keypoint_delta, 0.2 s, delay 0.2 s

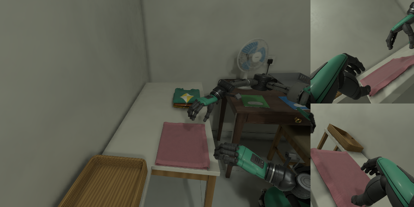R 187 466 653, -40 89 -23, -82 -45 -34, 72, tips 15 3 125, 21 91 126, 4 90 125, -13 91 122, -28 93 108. L 218 475 414, -59 61 54, 52 79 -32, 40, tips 15 -19 125, 21 -75 126, 4 -75 125, -13 -75 122, -27 -77 110. Base. Camera 553, -4 48 88, 100 9 0

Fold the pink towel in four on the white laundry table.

R436501459555505543533531488t500491500i500508500m500508500r500509500l500506497 L500500500498497501502504498t500500500i500500500m500500500r500500500l500500500 B500500500
